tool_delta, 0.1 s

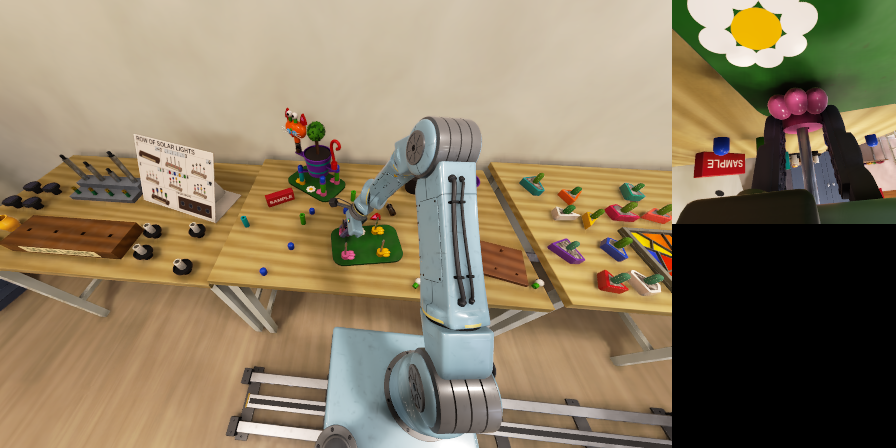R 26 658 515, -51 86 -3, 7 1 -100, 26. Base. Camera 692, 0 78 63, 100 0 0

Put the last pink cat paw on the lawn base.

R502500503500500500490 B500500500
